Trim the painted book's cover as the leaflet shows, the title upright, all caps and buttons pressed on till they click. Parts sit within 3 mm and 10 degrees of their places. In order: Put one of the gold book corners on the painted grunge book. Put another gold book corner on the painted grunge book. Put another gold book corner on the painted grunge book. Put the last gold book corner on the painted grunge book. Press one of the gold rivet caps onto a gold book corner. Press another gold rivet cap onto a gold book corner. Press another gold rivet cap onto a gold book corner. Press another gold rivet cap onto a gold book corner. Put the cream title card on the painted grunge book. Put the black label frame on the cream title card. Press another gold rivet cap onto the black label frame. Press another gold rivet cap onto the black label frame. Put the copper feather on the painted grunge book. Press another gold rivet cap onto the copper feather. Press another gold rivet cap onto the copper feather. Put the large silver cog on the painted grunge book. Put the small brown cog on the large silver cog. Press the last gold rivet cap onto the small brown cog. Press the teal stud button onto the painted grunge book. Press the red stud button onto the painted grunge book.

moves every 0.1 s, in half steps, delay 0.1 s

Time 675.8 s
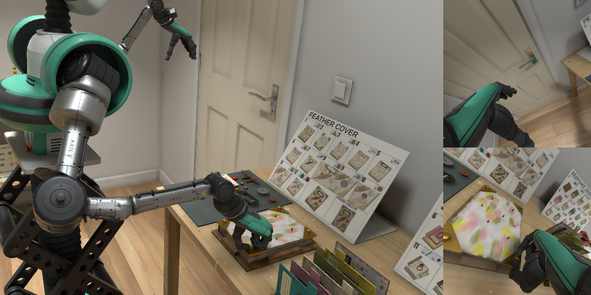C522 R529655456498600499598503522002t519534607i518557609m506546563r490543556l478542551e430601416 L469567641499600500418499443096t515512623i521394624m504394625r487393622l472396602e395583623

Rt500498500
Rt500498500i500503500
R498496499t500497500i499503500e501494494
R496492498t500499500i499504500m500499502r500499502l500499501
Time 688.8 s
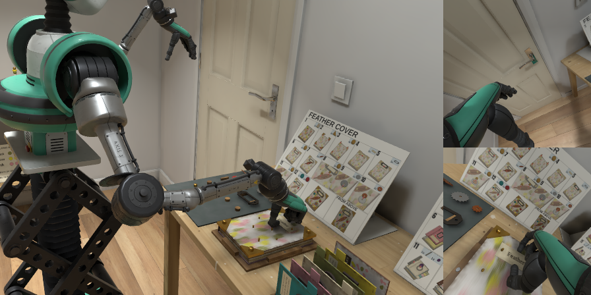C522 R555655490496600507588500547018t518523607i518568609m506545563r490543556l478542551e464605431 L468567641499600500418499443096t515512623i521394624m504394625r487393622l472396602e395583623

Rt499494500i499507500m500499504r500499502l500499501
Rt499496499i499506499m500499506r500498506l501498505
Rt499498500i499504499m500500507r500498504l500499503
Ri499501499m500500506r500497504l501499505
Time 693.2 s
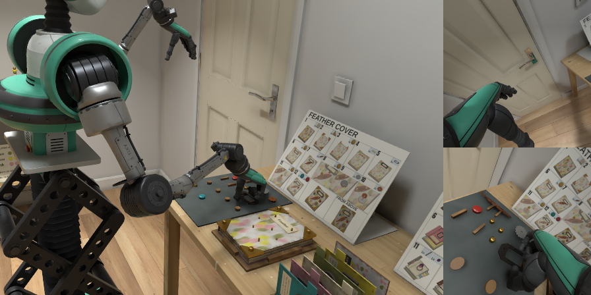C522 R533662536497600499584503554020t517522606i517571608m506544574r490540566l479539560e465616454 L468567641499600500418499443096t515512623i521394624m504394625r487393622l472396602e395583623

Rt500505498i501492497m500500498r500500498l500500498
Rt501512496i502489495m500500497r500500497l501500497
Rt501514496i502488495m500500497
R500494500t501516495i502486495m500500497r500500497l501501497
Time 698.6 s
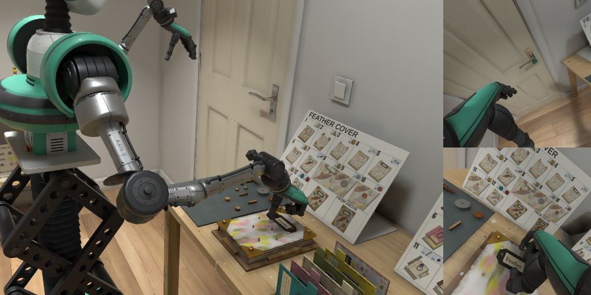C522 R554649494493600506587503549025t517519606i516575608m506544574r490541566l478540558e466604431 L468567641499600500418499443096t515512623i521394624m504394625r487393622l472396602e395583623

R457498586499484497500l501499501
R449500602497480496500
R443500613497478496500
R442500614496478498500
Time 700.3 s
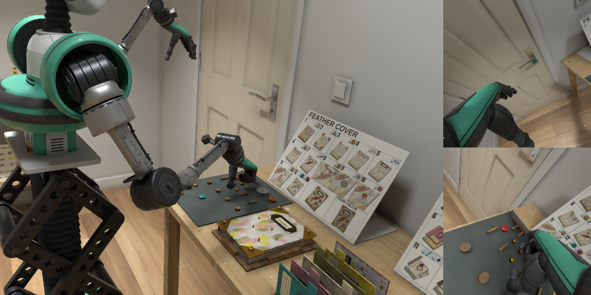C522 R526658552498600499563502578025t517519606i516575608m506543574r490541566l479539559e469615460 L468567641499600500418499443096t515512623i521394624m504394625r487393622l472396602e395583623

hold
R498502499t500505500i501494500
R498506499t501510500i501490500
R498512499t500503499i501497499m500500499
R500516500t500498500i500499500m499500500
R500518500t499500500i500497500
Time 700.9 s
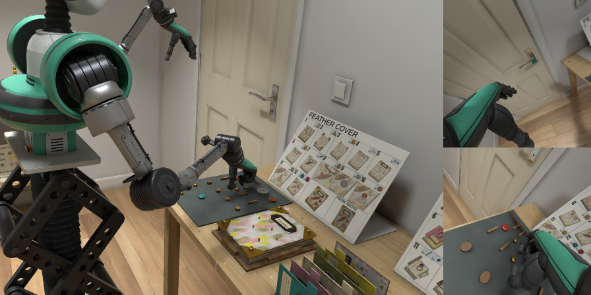C522 R526660552498600499563502578015t517526606i517567608m506543574r490541566l479539559e469615460 L468567641499600500418499443096t515512623i521394624m504394625r487393622l472396602e395583623

R500518500t500502501
R500514500t500504500
R500508500t501505500m501500500
R500502500t501504498i501495498m501500499r500500499l500500499
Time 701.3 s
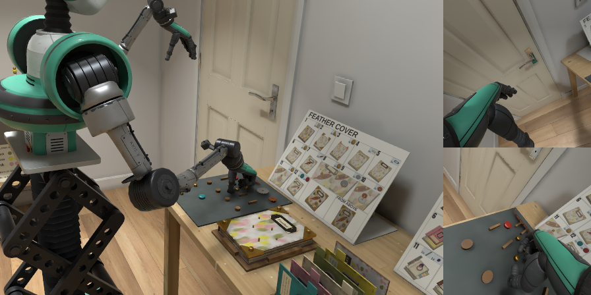C522 R526663552497600499563503578014t517525607i517566608m506543574r490541566l479539559e468615461 L468567641499600500418499443096t515512623i521394624m504394625r487393622l472396602e395583623

Rt501500500i500499500m500501500r500499500l500500501
Rt500500499i500498500l500500501
Rt500505498i501495498m500500498r500500498l500500499
Rt500501500i500501500m500500501r500501500l500500499
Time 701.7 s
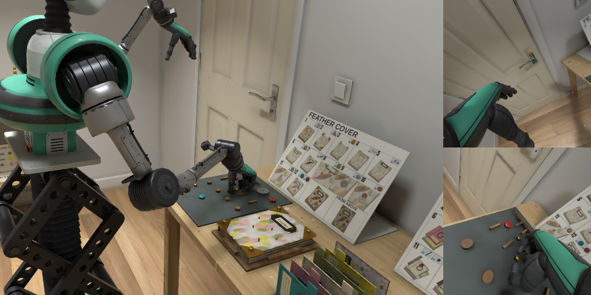C522 R526664552498600499563502578010t518528606i518563607m506544574r490540566l479539560e468615461 L468567641499600500418499443096t515512623i521394624m504394625r487393622l472396602e395583623

Rt500500501m500500501l501500500
Rt500500502i500499502r500500501l500500501
Rt500504501i500496501
hold
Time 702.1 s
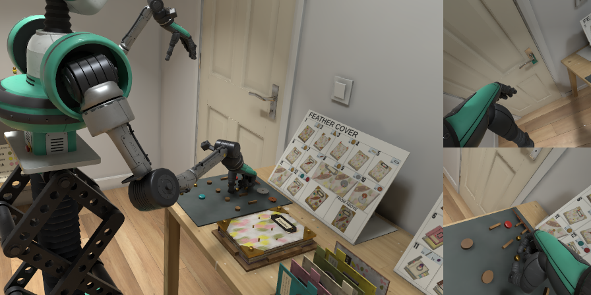C522 R526664552498600499563502578006t518531607i518561608m506544574r490540566l479539560e468615461 L468567641499600500418499443096t515512623i521394624m504394625r487393622l472396602e395583623

Rt500505500i500495500
Ri501495500
Rt500498499i500499499
Rt500504497i501494496m500500499r500500499l500500499
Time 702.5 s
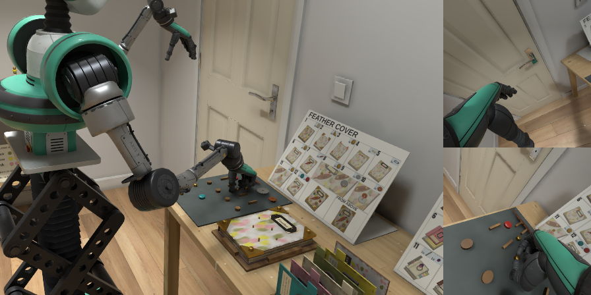C522 R526664552498600499563502578001t518534607i518558609m506544574r490540566l479539560e468615461 L468567641499600500418499443096t515512623i521394624m504394625r487393622l472396602e395583623

Rt501511493i502489492m500500497r500500497l501500497
R500498500t502516491i503486491
R500488500m500500497r500500497
R501474498t502515492i503486492m500500497r500500497l501500497
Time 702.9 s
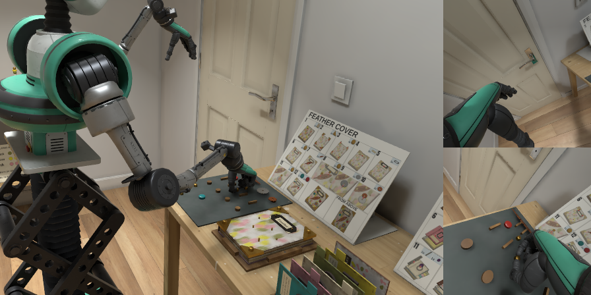C522 R526664552498600499563503578001t518534606i518558607m506544572r490540563l479539557e468615461 L468567641499600500418499443096t515512623i521394624m504394625r487393622l472396602e395583623

R504450491500502500500t501510495i502490495m500500497
R508434479t501507497i501492496m500500497r500500497
R518432460500502500500t501508496m500500497r499500497l500500498
R529444438499504502500t501510495i501490494m500500497l500500498
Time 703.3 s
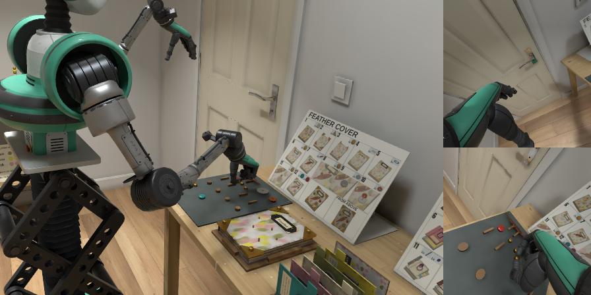C522 R528651548498600499564502577001t518534606i518557608m506544567r491540560l479539554e471613457 L468567641499600500418499443096t515512623i521394624m504394625r487393622l472396602e395583623

R541464418499506502500t501511494i502489493m500500497r500501498
R549484404500506500500t502513493i503487492m500500497r500501498l500501498
R551496394500506500500t502515492i503486491m500501498
R552498392499508502500t501511494i502489494m500501498r500501498
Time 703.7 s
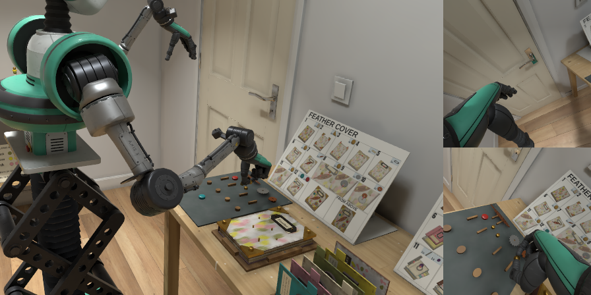C522 R537647529498600499567502574001t518535606i518557608m506544564r490541557l479540552e471608444 L468567641499600500418499443096t515512623i521394624m504394625r487393622l472396602e395583623

R554498393497508501500t501507496i502492496l500501499
R552498396498508499500r500502499
R545500406500506500500l500501500e491480460
R537500422500506500500r499502500l500501500
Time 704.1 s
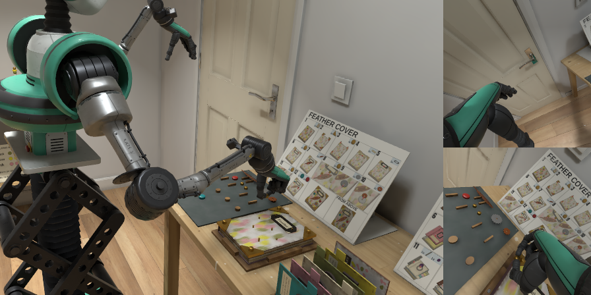C522 R547647507497600499571503570001t518534606i519557608m506545563r490542556l478541551e470603433 L468567641499600500418499443096t515512623i521394624m504394625r487393622l472396602e395583623

R527504446
R517508466
R508514484
R503514495498502499500
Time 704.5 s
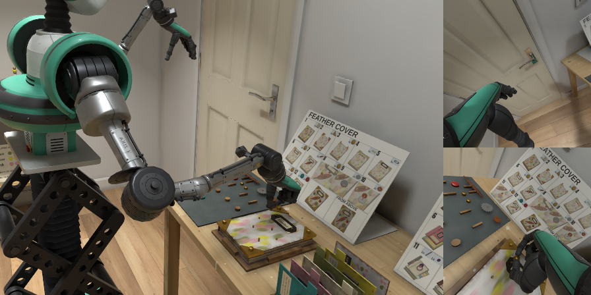C522 R551648499497600499572503569001t518534606i520557608m506545563r490543556l478542551e469602431 L468567641499600500418499443096t515512623i521394624m504394625r487393622l472396602e395583623

R500510500
hold
hold
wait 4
R497502501502500501500
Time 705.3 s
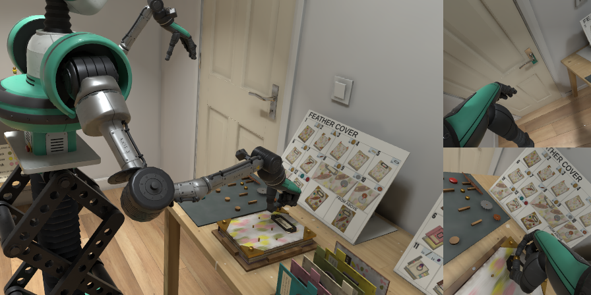C522 R551650499497600498573503568001t518534606i520557608m506545563r490543556l478542551e469602431 L468567641499600500418499443096t515512623i521394624m504394625r487393622l472396602e395583623

R498504499
R498508499
R500512500
R500516500499498502500
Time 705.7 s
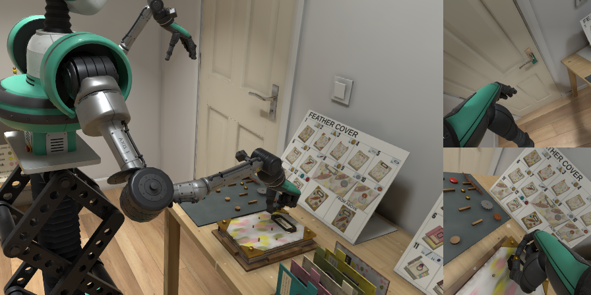C522 R551651499497600499573503568001t518534606i520557608m506545563r490543556l478542551e468602431 L468567641499600500418499443096t515512623i521394624m504394625r487393622l472396602e395583623

R500514500
R500510500500500500500
R500508500
R500508500
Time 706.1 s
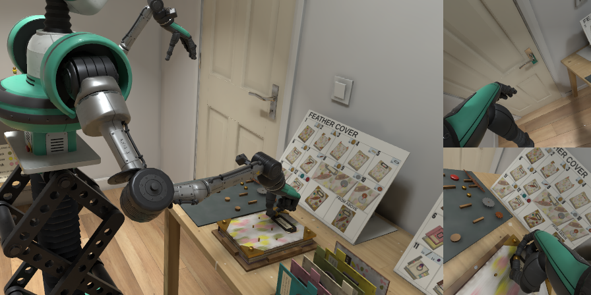C522 R551654499496600499573504569001t518534606i520557608m506545563r490543556l478542551e468603432 L468567641499600500418499443096t515512623i521394624m504394625r487393622l472396602e395583623

R500508500
R500508500
R498512499t502509496i501491495
R498514499t502511495i501490494
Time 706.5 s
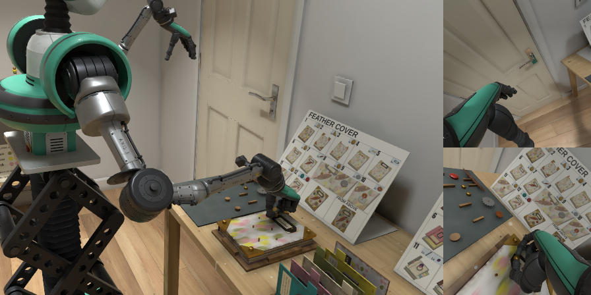C522 R551655499497600499573503569001t518534606i520557608m506545563r490543556l478542551e468603432 L468567641499600500418499443096t515512623i521394624m504394625r487393622l472396602e395583623

Rt503512495i502488493
Rt503514494i502487492
Rt503515492i503485491
Rt503516491i503485490
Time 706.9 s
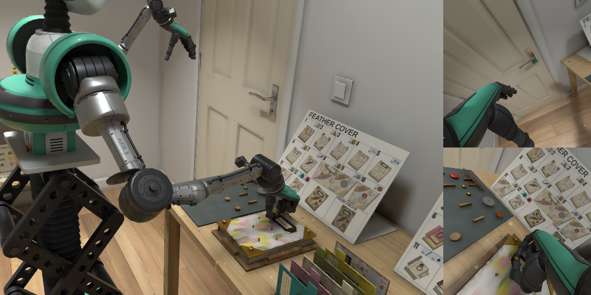C522 R551655499497600499573503569002t518534606i518557608m506545563r490543556l478542551e468603432 L468567641499600500418499443096t515512623i521394624m504394625r487393622l472396602e395583623

Rt503516492
hold
R497506501
R497500501
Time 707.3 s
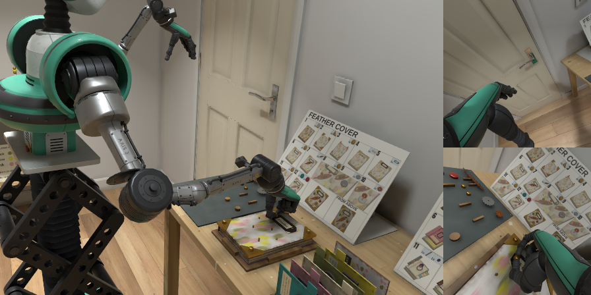C522 R551655499497600499573503569001t518534606i520557608m506545563r490543556l478542551e468603432 L468567641499600500418499443096t515512623i521394624m504394625r487393622l472396602e395583623

R499496502
R499492502
hold
R499492502
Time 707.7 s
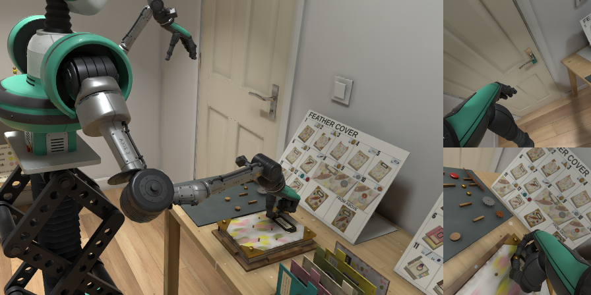C522 R551654499496600499573504569001t518535606i520557608m506545563r490543556l478542551e468603432 L469567641499600500418499443096t515512623i521394624m504394625r487393622l472396602e395583623

Ri502484489
hold
Rt502512493i501487492
Rt501504498i501496498
Rt500499500i500501500
R497494501i497502500
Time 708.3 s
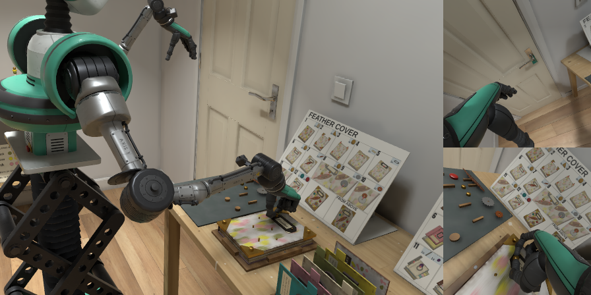C522 R551654499496600499573503569001t518534607i522557609m506545563r490543556l478542551e468603432 L469567641499600500418499443096t515512623i521394624m504394625r487393622l472396602e395583623

Rt500498500i498503500
Rt500497500i499504500
Rt500495500i499507500m500499505r500498503l500498504
Ri499505500m500499506r500499503l500499503
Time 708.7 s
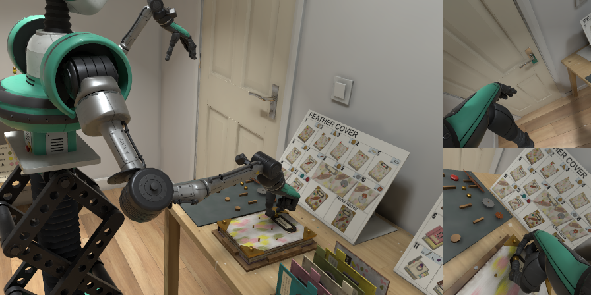C522 R551653499496600499573503569006t518531607i519561609m506544563r490543557l478541552e468603432 L468567641499600500418499443096t515512623i521394624m504394625r487393622l472396602e395583623

Rm500500506r500498506l501498506
Ri499501499m500500506r500499503l501500503
Rt499500500m500500506r500500502l500500503
Rr500500502l500500502
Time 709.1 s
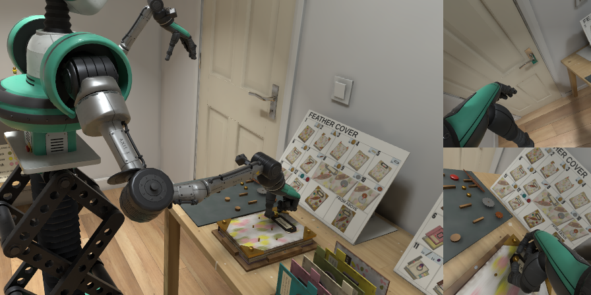C522 R551653499496600499573503569010t518529607i518565608m506544571r490541562l478540556e468603432 L468567641499600500418499443096t515512623i521394624m504394625r487393622l472396602e395583623

R500498500
R500488500r500500502
R499478502r500500502l501500501
R496476507
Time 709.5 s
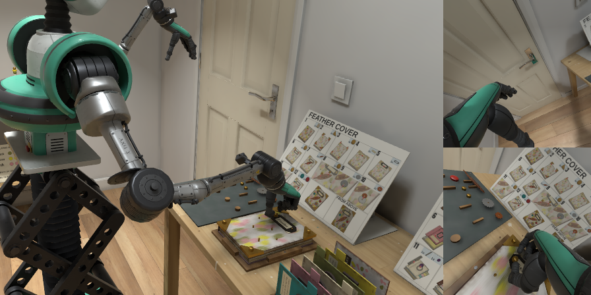C522 R551652499496600499573503569010t517529607i518565608m506544574r490541564l478540558e468603432 L468567641499600500418499443096t515512623i521394624m504394625r487393622l472396602e395583623

R494482517
R487490538500502500500r500499501l500499501
R480496562500504500500
R473498585500506500500r500499501
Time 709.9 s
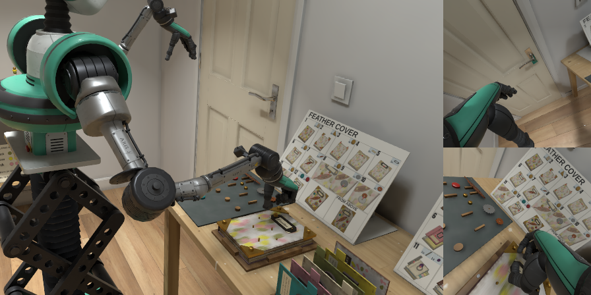C522 R549649504496600499573503568010t517529607i518565608m506544574r490541565l479539559e469603433 L468567641499600500418499443096t515512623i521394624m504394625r487393622l472396602e395583623

R467500602500508500500
R464500612500508500500
R464500616501508498500
R465500614501508498500
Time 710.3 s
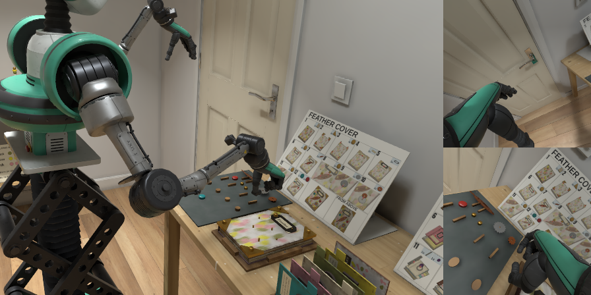C522 R542649529497600499577503563010t517529607i518565608m506544574r490540566l478539560e472610448 L468567641499600500418499443096t515512623i521394624m504394625r487393622l472396602e395583623

R464502612501508498500
R467510602501506498500
R471522588500506500500
R479534563500504500500
